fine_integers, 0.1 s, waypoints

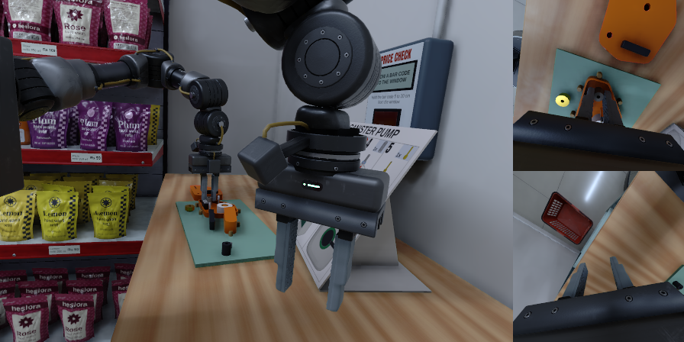R 619 -112 116, 0 0 -100, -86 51 0, 42. L 442 449 35, 0 0 -100, 91 42 0, 17. Base. Camera 553 -383 281, 2 98 -19, 100 -1 7
61877,-11151,11586,-15512,27317,64,4193,44194,44869,3468,16898,26449,18,1657,0,0,0

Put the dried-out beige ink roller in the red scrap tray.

61924,-11217,11571,-15513,27317,65,4193,44216,44891,4535,16817,26497,10,1345,61,0,4
